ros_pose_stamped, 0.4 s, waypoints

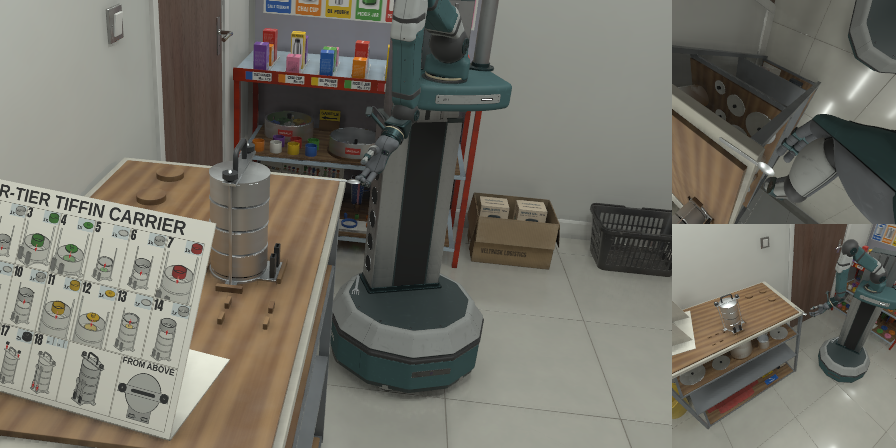R 372 -336 914, 76 -65 -1, -9 -10 -99, 35, tips 15 22 124, 21 72 125, 4 71 126. Base. Camera 2043 -869 1620, -86 24 -45, 24 97 6
pose: {position: {x: 0.3719, y: -0.3361, z: 0.9143}, orientation: {x: -0.340, y: 0.623, z: -0.658, w: 0.254}}
gripper: {position: 0.0350}
thumb: {thumb_x: 0.0149, thumb_y: 0.0215, thumb_z: 0.1243}
index: {index_x: 0.0208, index_y: 0.0717, index_z: 0.1254}
middle: {middle_x: 0.0043, middle_y: 0.0714, middle_z: 0.1257}
base: {forward: 0.0000, left: 0.0000, turn_left: 0.000}

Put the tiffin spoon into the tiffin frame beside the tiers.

pose: {position: {x: 0.3886, y: -0.3489, z: 0.9063}, orientation: {x: -0.336, y: 0.624, z: -0.657, w: 0.258}}
gripper: {position: 0.0271}
thumb: {thumb_x: 0.0154, thumb_y: 0.0255, thumb_z: 0.1238}
index: {index_x: 0.0208, index_y: 0.0692, index_z: 0.1249}
middle: {middle_x: 0.0043, middle_y: 0.0689, middle_z: 0.1247}
